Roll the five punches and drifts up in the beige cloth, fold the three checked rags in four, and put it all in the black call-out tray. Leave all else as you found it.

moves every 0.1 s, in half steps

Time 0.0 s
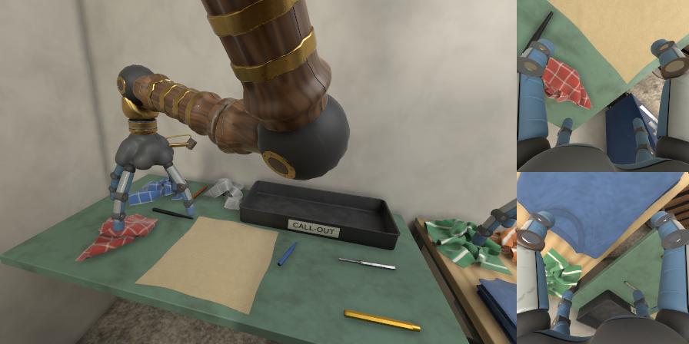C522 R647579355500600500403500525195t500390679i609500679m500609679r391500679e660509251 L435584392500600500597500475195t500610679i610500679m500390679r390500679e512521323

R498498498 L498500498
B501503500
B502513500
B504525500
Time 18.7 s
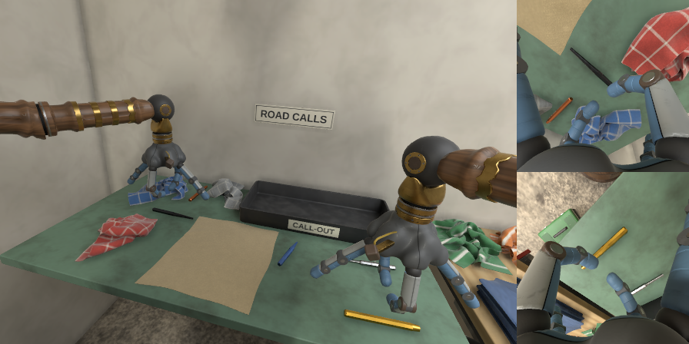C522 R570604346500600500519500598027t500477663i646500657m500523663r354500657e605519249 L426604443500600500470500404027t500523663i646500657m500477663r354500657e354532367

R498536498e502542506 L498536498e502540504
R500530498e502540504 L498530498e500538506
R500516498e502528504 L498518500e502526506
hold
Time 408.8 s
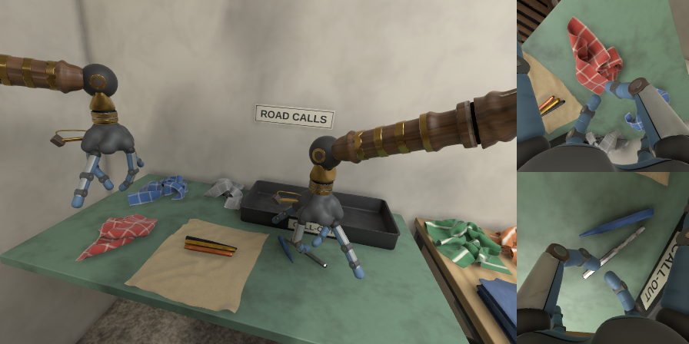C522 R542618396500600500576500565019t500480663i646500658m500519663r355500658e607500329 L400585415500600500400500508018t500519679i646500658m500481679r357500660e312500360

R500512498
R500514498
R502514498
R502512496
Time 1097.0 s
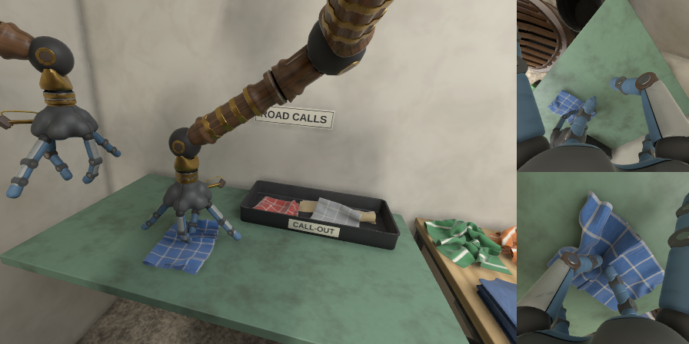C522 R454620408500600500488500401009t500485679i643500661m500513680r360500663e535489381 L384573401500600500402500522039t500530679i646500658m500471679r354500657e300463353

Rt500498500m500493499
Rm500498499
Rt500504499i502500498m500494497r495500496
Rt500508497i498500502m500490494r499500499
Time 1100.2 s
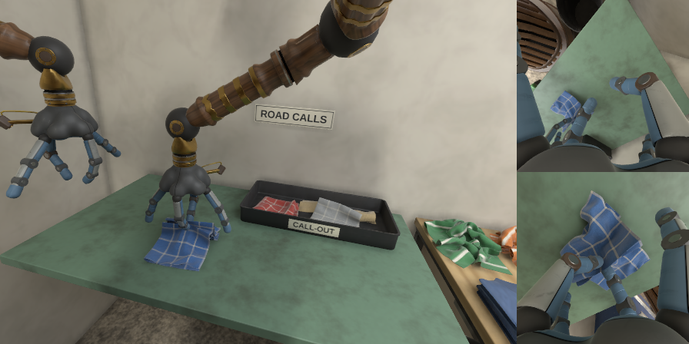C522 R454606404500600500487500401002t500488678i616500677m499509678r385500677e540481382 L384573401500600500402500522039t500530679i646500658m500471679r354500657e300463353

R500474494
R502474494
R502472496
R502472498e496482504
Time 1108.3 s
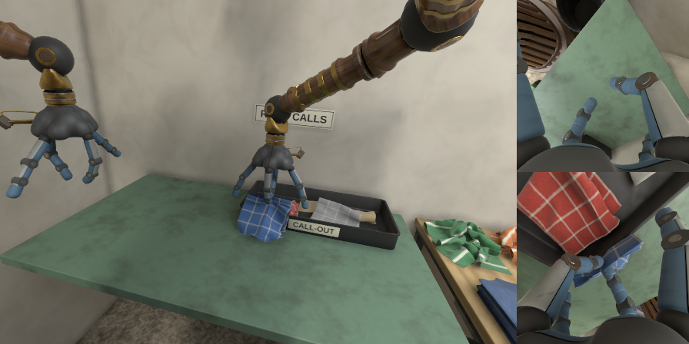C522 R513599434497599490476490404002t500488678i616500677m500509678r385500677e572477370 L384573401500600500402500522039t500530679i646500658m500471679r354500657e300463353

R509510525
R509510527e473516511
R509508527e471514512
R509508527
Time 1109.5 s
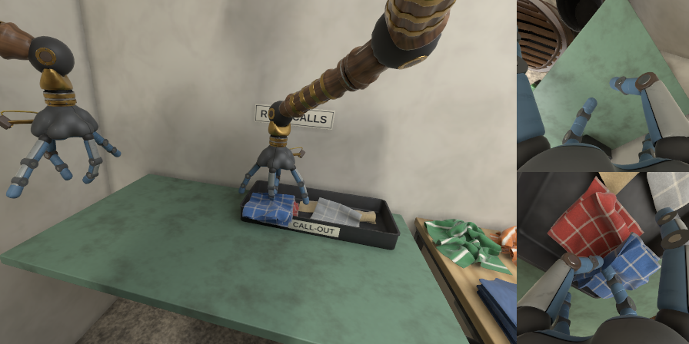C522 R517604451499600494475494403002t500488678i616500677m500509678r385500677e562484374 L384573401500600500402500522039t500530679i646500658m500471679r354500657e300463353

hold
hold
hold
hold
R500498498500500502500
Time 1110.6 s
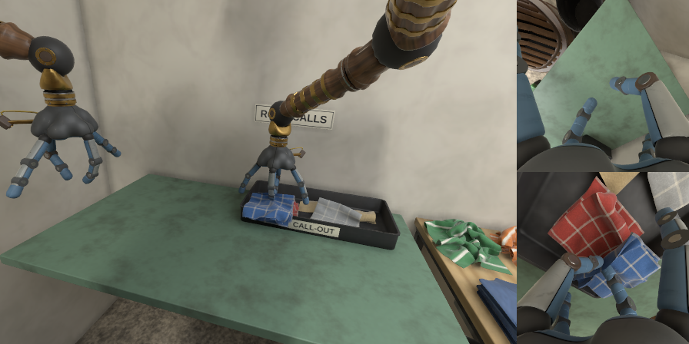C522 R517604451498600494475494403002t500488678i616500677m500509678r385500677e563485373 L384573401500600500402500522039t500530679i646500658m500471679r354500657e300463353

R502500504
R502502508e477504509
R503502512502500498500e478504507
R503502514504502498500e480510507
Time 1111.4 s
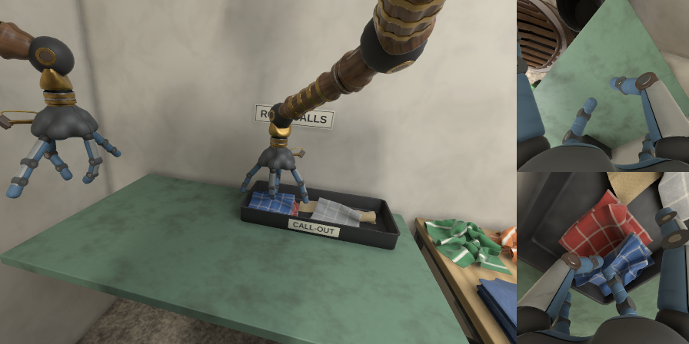C522 R518606457499600496475496403002t500488678i616500677m500509678r385500677e558487375 L384573401500600500402500522039t500530679i646500658m500471679r354500657e300463353

R503504512506500498500
R503502512506500498500
R503502512506500498500
R503504512506500498500
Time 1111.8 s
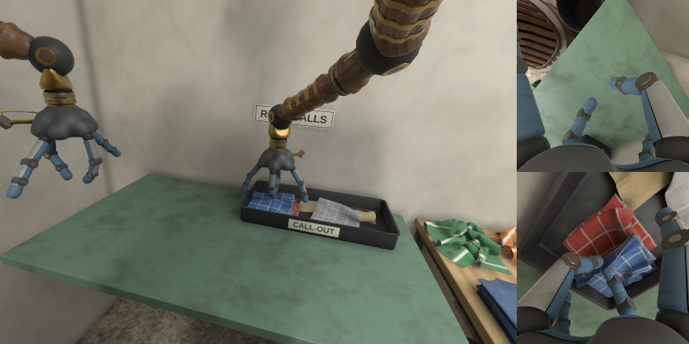C522 R518607461500600501475501403002t500488678i616500677m500509678r385500677e556488375 L384573401500600500402500522039t500530679i646500658m500471679r354500657e300463353

R505504512506500498500
R505502512506500498500
R505502512506500498500
R505502512508500498500
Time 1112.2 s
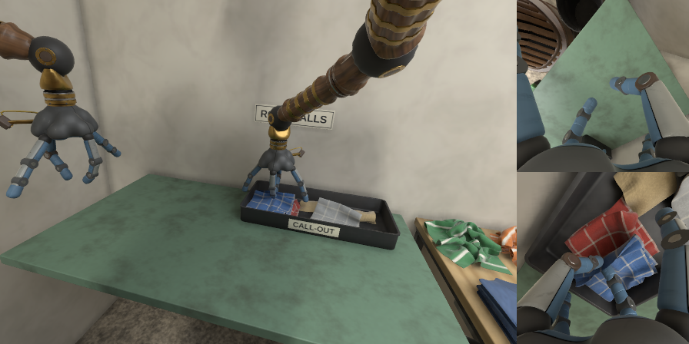C522 R519609464501600505475505403002t500487678i616500677m500509678r385500677e555489376 L384573401500600500402500522039t500530679i646500658m500471679r354500657e300463353

R505502512508500498500
R505504512508500498500e486504503
R505504512508500498500e486504503
R506502508506500498500e488506503
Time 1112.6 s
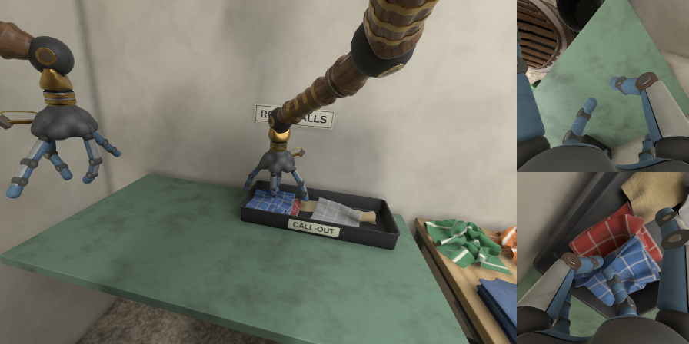C522 R520610468503599510475511404002t500487678i616500677m500509678r385500677e554489376 L384573401500600500402500522039t500530679i646500658m500471679r354500657e300463353

R504500504504500500500
hold
R502498498502500500500
hold
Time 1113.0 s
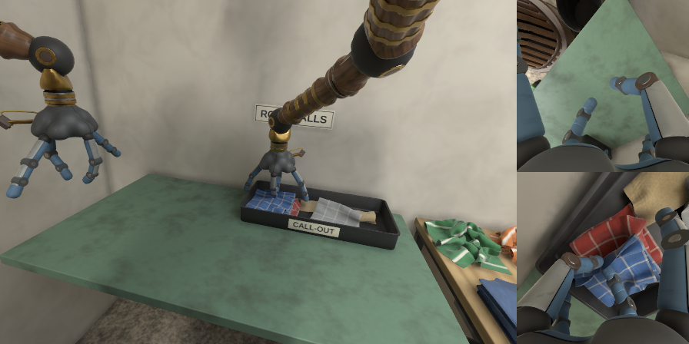C522 R520610469503599512475512404002t500487678i616500677m500509678r385500677e554489376 L384573401500600500402500522039t500530679i646500658m500471679r354500657e300463353

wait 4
R500496496
Rt500508496i501500499m500487492r498500499
Rt500504497i512500494m500494495r488500494
Rt500499500i521500487m500503499r480500488
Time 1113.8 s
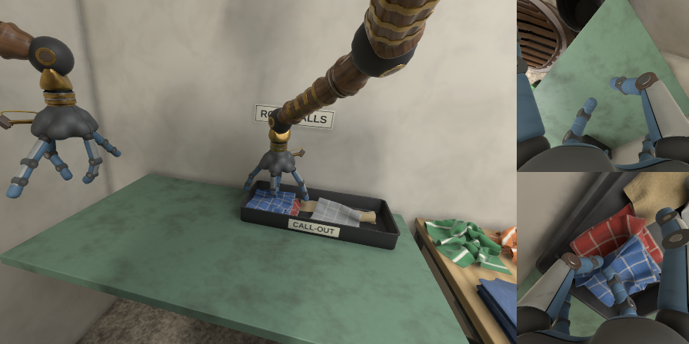C522 R520610469503599512475512404002t500487678i616500677m500509678r384500677e555489376 L384573401500600500402500522039t500530679i646500658m500471679r354500657e300463353

Rt500496501i523500486m500508501r474500483
Rt500495501i519500486m500508501
Rt500496501i512500490r487500490
Rt500499500i507500494
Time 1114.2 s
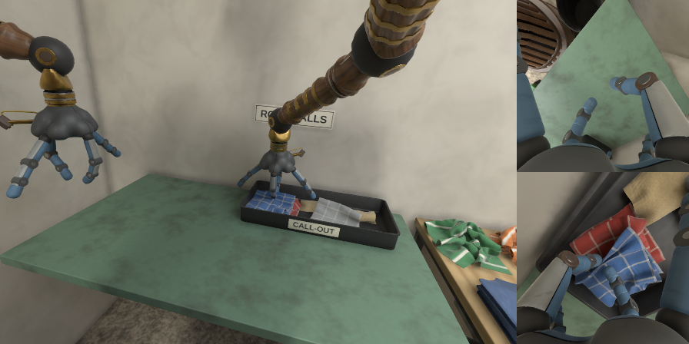C522 R520610469503599512475512404012t500483679i641500662m500515679r358500661e555489376 L384573401500600500402500522039t500530679i646500658m500471679r354500657e300463353

Rm500501500
hold
hold
hold
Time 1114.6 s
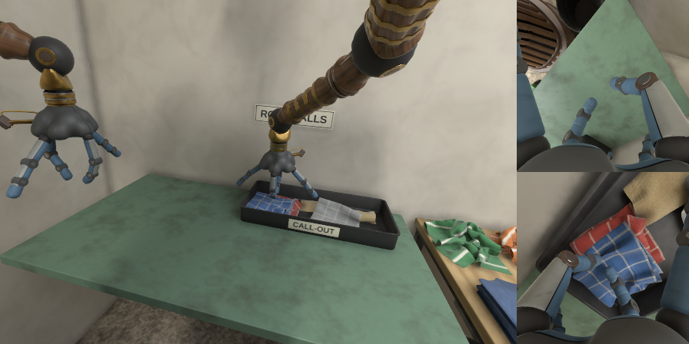C522 R520610469503599512475512404014t500483679i646500657m500517679r355500658e555489376 L384573401500600500402500522039t500530679i646500658m500471679r354500657e300463353

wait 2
Rt500499500m500501500
R502500498502500498500t500497500m500503500
R502500498506500498500
R502500500512500497500
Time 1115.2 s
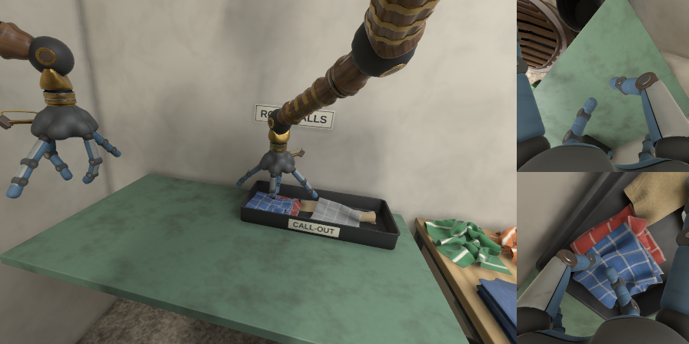C522 R520610469503599514475514404018t500481679i646500657m500519678r355500658e555488376 L384573401500600500402500522039t500530679i646500658m500471679r354500657e300463353

R502500500514500495500t500497500m500503500
R502500500516500495500
R502500500516500497500
R502498502516500497500
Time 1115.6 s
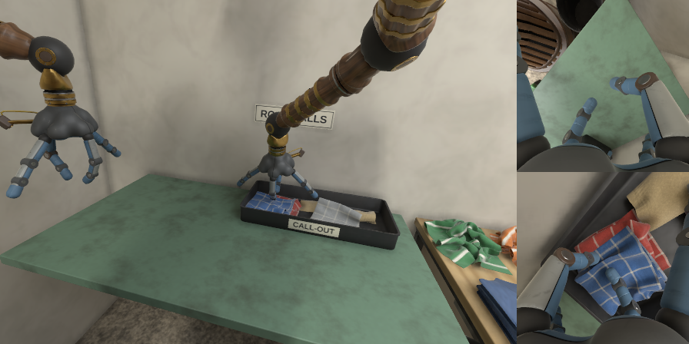C522 R521611470507597525475526407024t500478679i646500657m500521678r355500658e559485375 L384573401500600500402500522039t500530679i646500658m500471679r354500657e300463353

R502496504516500495500
R504496504516500495500e508508494
R504498504516500497500t500499500m500502500
R504498504516500497500
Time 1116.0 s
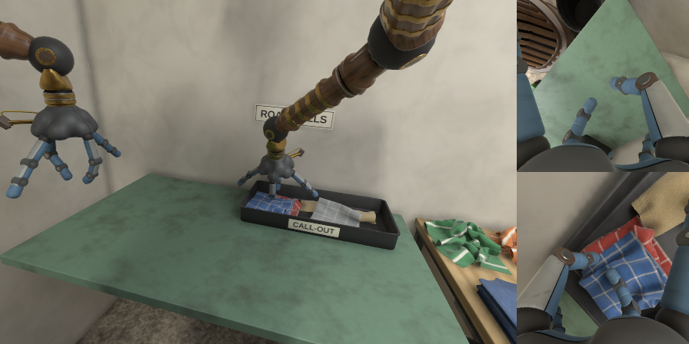C522 R521610472510593537476538411025t500478679i646500657m500522678r355500658e561485374 L384573401500600500402500522039t500530679i646500658m500471679r354500657e300463353

R502496506516498497500
R504496506516498497500e506514494
R502496504516500495500
R502496504514500497500e507524490
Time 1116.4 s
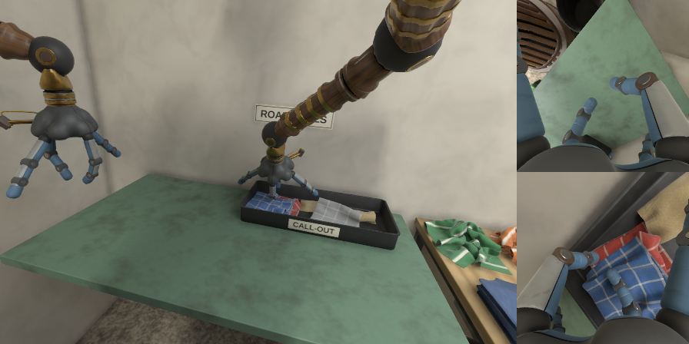C522 R522610474513587547478549416027t500477679i646500657m500524678r355500658e563486373 L384573401500600500402500522039t500530679i646500658m500471679r354500657e300463353

R502496502510500499500
R504498500e502518492
hold
hold
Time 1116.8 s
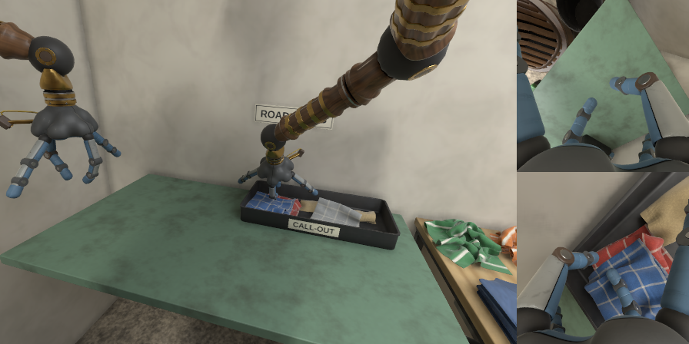C522 R522609475513585551479553418027t500477679i646500657m500524678r355500658e565489371 L384573401500600500402500522039t500530679i646500658m500471679r354500657e300463353

hold
R502488496t500498500m500501500
R502476494t500496500m500503500
R503462490498500502500t500491500m500509500
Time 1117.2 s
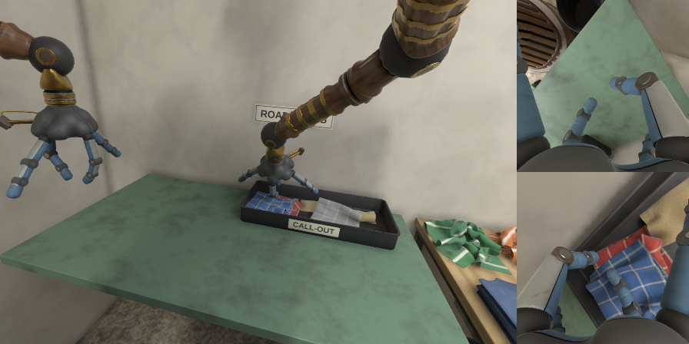C522 R522607475513585551479553418029t500475679i646500657m500524678r355500658e566488371 L384573401500600500402500522039t500530679i646500658m500471679r354500657e300463353

R503454484496502502500t500490500m500510500
R511452479496506504500
R519456475496510506500
R526462473496508506500
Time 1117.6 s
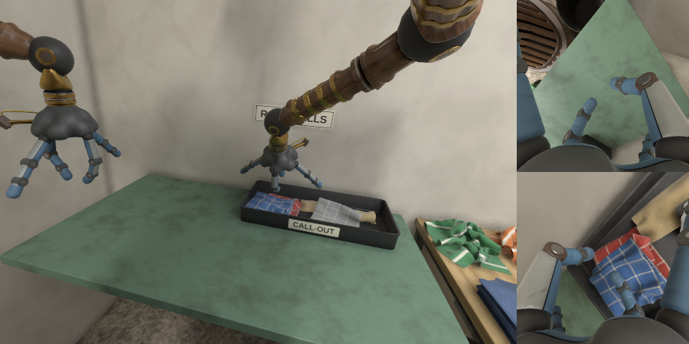C522 R524597471513587548474550417048t500466679i646500657m500534678r355500658e573481369 L384573401500600500402500522039t500530679i646500658m500471679r354500657e300463353

R530464472496508506500e531470488
R530468470496508506500
R530468470498506506500t500497500m500504500
R532468470498506506500t500491500m500509500
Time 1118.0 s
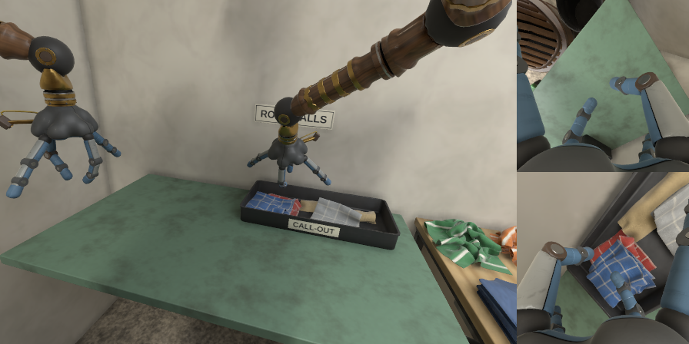C522 R529591466512588546468547418049t500465679i646500657m500534678r355500658e581474365 L384573401500600500402500522039t500530679i646500658m500471679r354500657e300463353

R534470470496508504500t500486500m500514500
R534474468496510506500t500483500m500517500
R536474468498510506500
R538476468498510506500
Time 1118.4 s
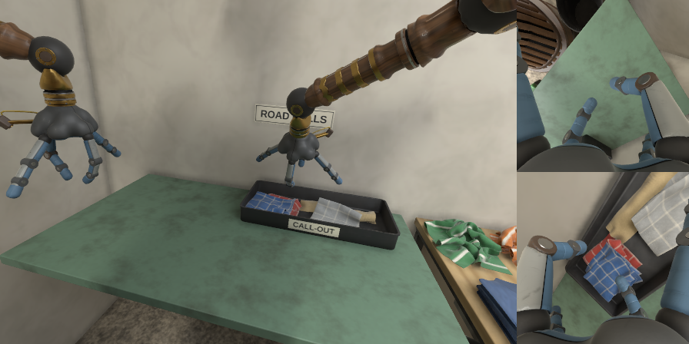C522 R538584458511590543460544420084t500447679i646500657m500551678r355500658e590470359 L384573401500600500402500522039t500530679i646500658m500471679r354500657e300463353

R538480468496510506500e527484478
R540482468496510506500e527482476
R540482468498508504500e525484477
R540482468498508504500
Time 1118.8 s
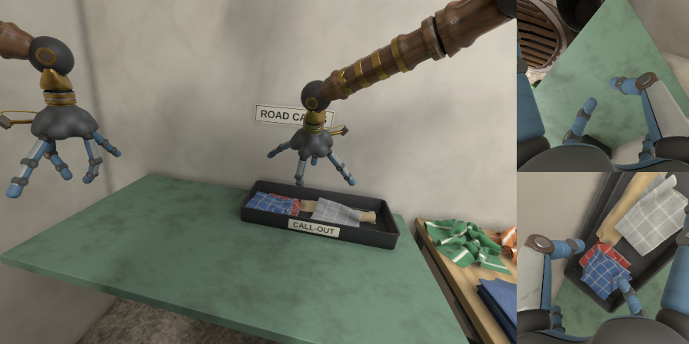C522 R546580452511591541452541422089t500445679i646500657m500554678r355500658e597465353 L384573401500600500402500522039t500530679i646500658m500471679r354500657e300463353

R538482468498508504500
R542482470498508504500
R540486468498508506500
R540486468498508506500
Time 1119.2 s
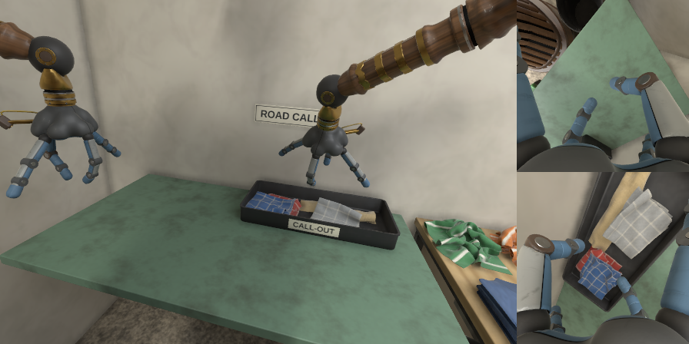C522 R553577446511592539447538424089t500445679i646500657m500554678r355500658e604463345 L384573401500600500402500522039t500530679i646500658m500471679r354500657e300463353

R540486468498506504500
R534488474498504502500
R521492481498504502500
R511496491e500492500
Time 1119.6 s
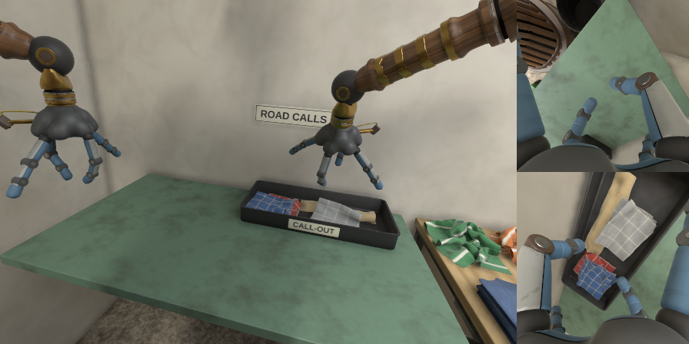C522 R561574440509592537443535426089t500445679i646500657m500554678r355500658e609461339 L384573401500600500402500522039t500530679i646500658m500471679r354500657e300463353

hold
hold
hold
R501494490498504502500t500497500m500504500 Lt500502500m500498500
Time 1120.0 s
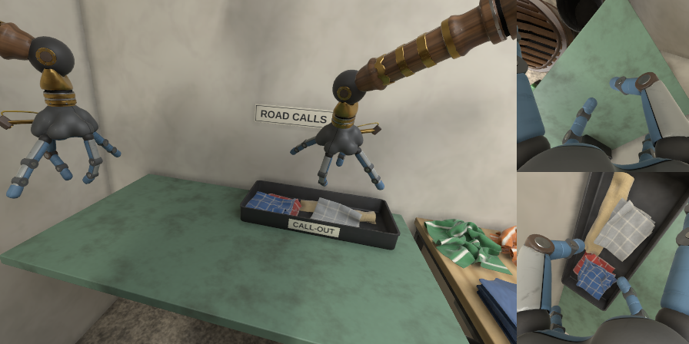C522 R562575440510593536442535426089t500445679i646500657m500554678r355500658e609459339 L384573401500600500402500522039t500530679i646500658m500471679r354500657e300463353

R501490480498510504500t500491500m500509500 Lt500508500m500492500
R500486466496516506500t500486500m500514500 Lt500513500m500487500
R498484456494518508500t500483500m500517500 Lt500516500m500483500
R499482454492520508500t500482500m500519500 Lt500517500m500481500
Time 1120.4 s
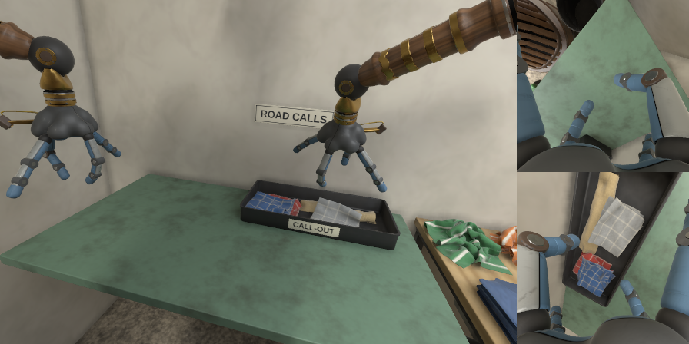C522 R561572433509594532433530432115t500432679i646500657m500567679r355500658e611458336 L384573401500600500402500522063t500542679i646500658m500460679r354500657e300463353

R499484454492520508500t500483500m500518500 Lt500518500m500481500
R499486454492518508500 Lt500518500m500481500
R499486454494518508500e509490484 Lt500518500m500481500
R499486452494518508500 Lt500516500m500482500
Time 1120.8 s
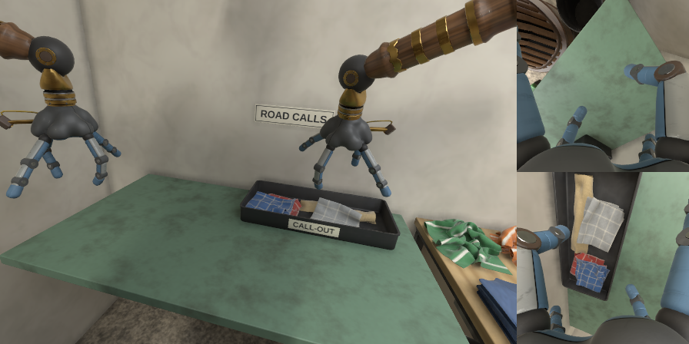C522 R561569424508596526423523440147t500416679i646500657m500583679r355500658e614456331 L384573401500600500402500522102t500561679i646500658m500440679r354500657e300463353

R499488452492518508500
R497490452492518508500
R497488454494518508500 Lm500498500
R499490452494518508500t500494500m500506500 Lt500506500m500494500
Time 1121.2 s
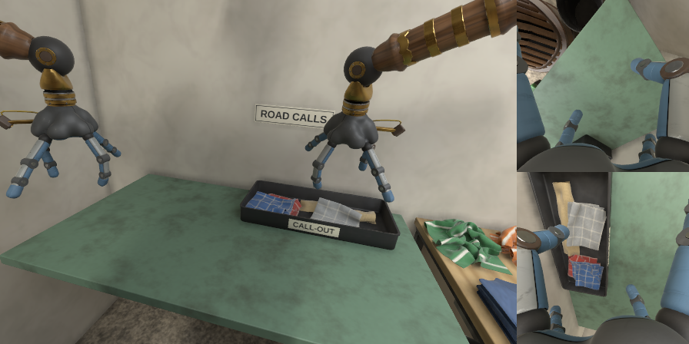C522 R560566413506598520413515452149t500415679i646500657m500584679r355500658e617455325 L384573401500600500402500522129t500574679i646500658m500426679r354500657e300463353

R497492452494516508500t500488500m500512500e509494480 Lt500511500m500489500
R497494452494518506500t500486500m500517500 Lt500516500m500484500
R495492452494520504500t500483500m500518500 Lt500518499m500482499
R495492452494520504500t500487500m500515500 Lt500516500m500481500
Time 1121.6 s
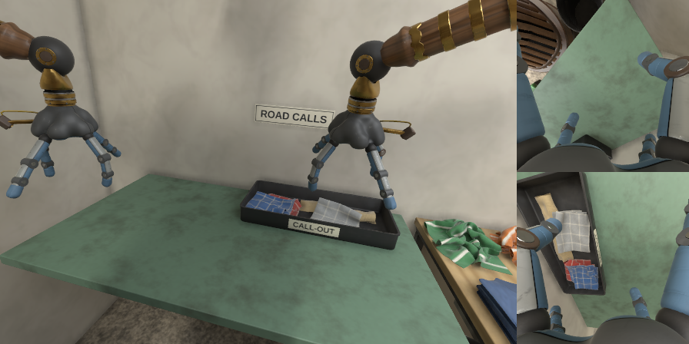C522 R559565402504599515407509465182t500400679i646500657m500601679r355500658e620453320 L384573401500600500402500522160t500590679i646500658m500411679r354500657e300463353

R497494452494520504500 Lt500518499m500481499
R497494452494520504500t500496500 Lt500513500m500486500
R497494450494518504500e507492482 Lt500508500
R495494452494518502500 Lt500503500
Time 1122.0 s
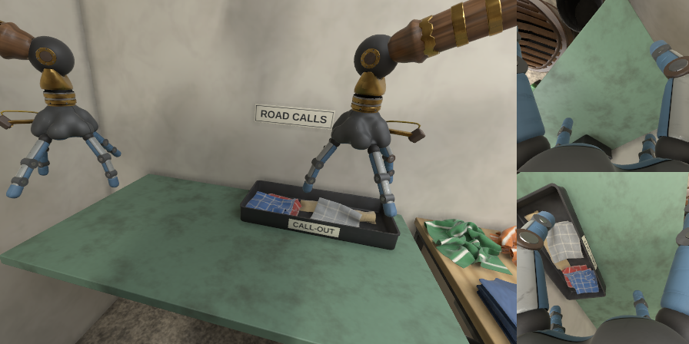C522 R558564391504599510402506479195t500390679i646500657m500610679r355500658e622452314 L384573401500600500402500522195t500609679i646500658m500391679r354500657e300463353

R495494452494518502500
R495496452496518504500
R495496452496518504500
R495496450494518504500
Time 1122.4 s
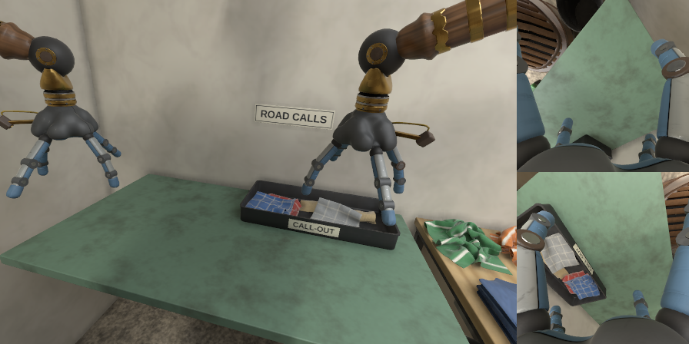C522 R557563382503600507400504491195t500390679i646500657m500610679r355500658e624452309 L384573401500600500402500522195t500610679i646500658m500390679r354500657e300463353

R495496452494516504500
R497496452496516502500e505494480
R495496452496516502500
R495496452496516504500
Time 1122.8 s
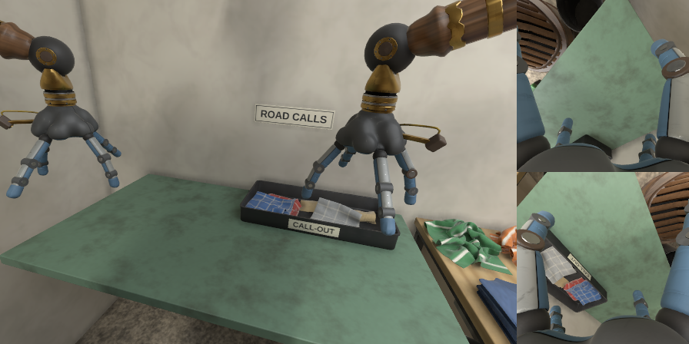C522 R556562372502600504400502505195t500390679i646500657m500610679r355500658e626452303 L384573401500600500402500522195t500610679i646500658m500391679r354500657e300463353

R495498452494516504500
R496498462496512502500
R497498474498508502500
R499500486498504500500
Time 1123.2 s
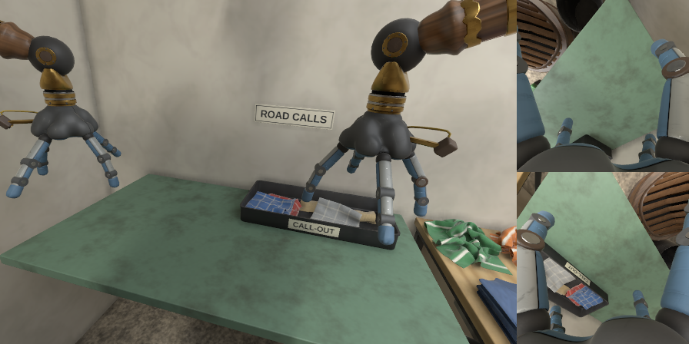C522 R555562363500600501401500515195t500390679i646500657m500610679r355500658e627452298 L384573401500600500402500522195t500610679i646500658m500391679r354500657e300463353

hold
hold
R500498498
hold
